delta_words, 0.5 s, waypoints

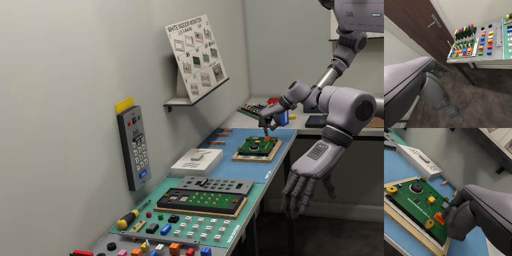R 245 645 1848, -17 98 4, -96 -17 22, 0, tips 21 44 81, 20 47 124, 5 44 74, -11 40 67, -27 37 60. L 204 483 908, 0 100 0, 93 0 36, 96, tips 15 12 123, 26 -105 124, 5 -106 125, -16 -106 122, -40 -102 103. Base. Camera 706, -3 30 95, 99 11 0

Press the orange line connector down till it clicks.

R right 6 down 18 near 1 tipaway 0t500500500i500501501m500500500r500500501l500500500 L right 0 B500500500
